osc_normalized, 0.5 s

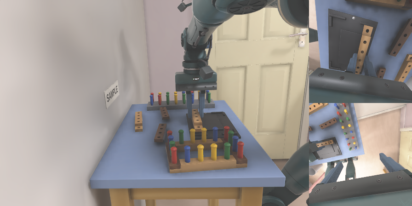R 334 -326 958, 0 0 -100, 0 -100 0, 110. L 398 -100 776, 0 -1 -100, 100 0 0, 21. Base. Camera 456 524 1001, 9 -95 -29, -99 -7 -7

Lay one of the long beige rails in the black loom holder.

[0.000, 0.000, 0.000, 0.000, 0.000, 0.000, -1.00, 0.010, -0.008, -0.063, 0.007, 0.001, 0.000, 1.00, 0.000, 0.000, 0.000]
